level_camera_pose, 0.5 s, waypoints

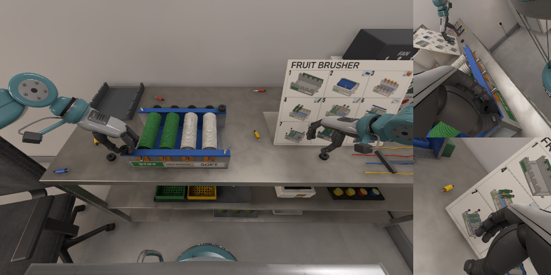R 373 426 315, 0 100 0, -29 0 96, 42, tips 15 18 124, 24 76 125, 6 75 125. L -248 393 271, 0 100 1, -100 0 -5, 21, tips 22 -28 124, 25 -67 126, 5 -62 124. Base. Head 0 52. Camera 1358, 0 78 62, 100 0 0
R593607329500600500471500596042t500500500i500500500m500500500 L438598318500600501400500495021t500500500i500500500m500500500 B500500500 E500500

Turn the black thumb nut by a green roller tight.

R608615326500600501471500596042m500501500 L437589318500600501400500490039t495510500i499491499m501487500
